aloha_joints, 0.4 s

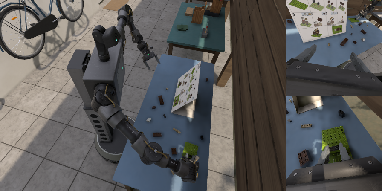R joints 64 41 -84 34 -54 49 -162, 625 -396 31, 27 73 -62, 94 -34 0, 30. L joints -8 105 -45 135 15 5 -119, 369 347 201, 55 -65 -53, -77 -64 0, 110. Torso joints 735. Base. Camera 317 -767 1170, -3 62 -79, 100 4 0
[-0.148, 1.839, -0.779, 2.359, 0.257, 0.086, -2.079, 1.00, 1.108, 0.722, -1.466, 0.596, -0.934, 0.850, -2.835, 0.28, 0.735, 0.000, 0.000, 0.000]

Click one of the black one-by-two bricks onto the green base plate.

[-0.148, 1.837, -0.775, 2.359, 0.253, 0.084, -2.077, 1.00, 1.108, 0.704, -1.499, 0.562, -0.911, 0.878, -2.827, 0.20, 0.735, 0.000, 0.000, 0.000]
